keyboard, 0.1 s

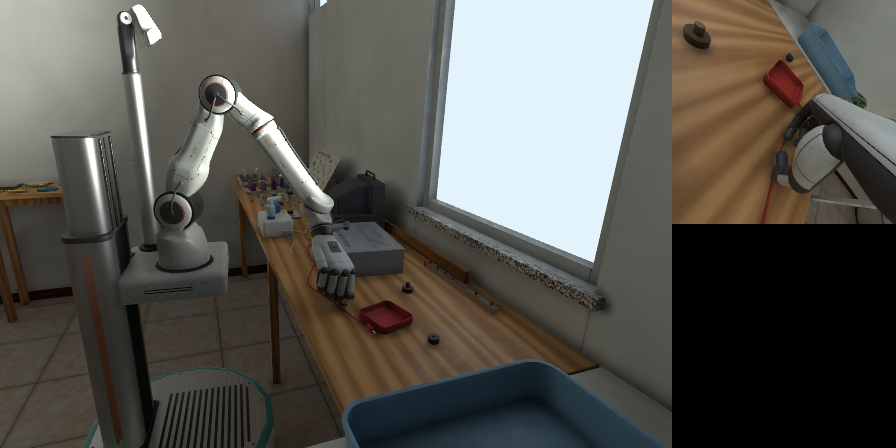R -1 557 1025, -15 98 -10, 55 0 -84, 10, tips 25 45 154, 25 90 157, 9 62 105, -14 57 94, -30 56 84. Base. Camera 1358, 1 30 96, 100 -2 0

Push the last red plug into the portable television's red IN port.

> a7 w11 x4 thumb 0 3 -2 index 0 -2 -1 middle 0 0 -3 ring 0 0 -2 little 1 0 -3
